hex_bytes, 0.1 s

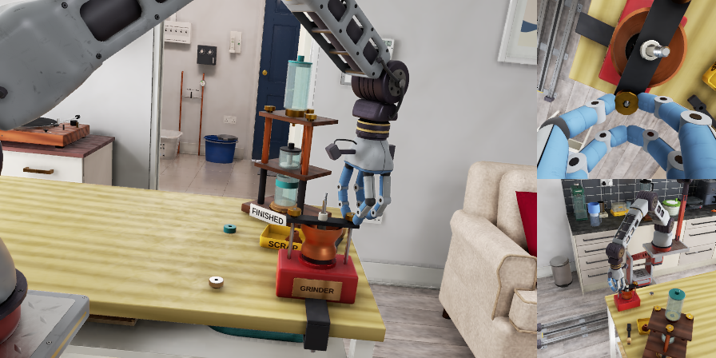R 204 291 876, 1 100 0, -41 0 91, 17, tips 18 -16 146, 18 17 146, -18 5 142, -18 -5 142. Base. Camera 454, 3 26 96, 100 -10 0

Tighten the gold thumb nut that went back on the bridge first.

7FF7F18058018008C6FAD800800800800800800800800800800800800800800800
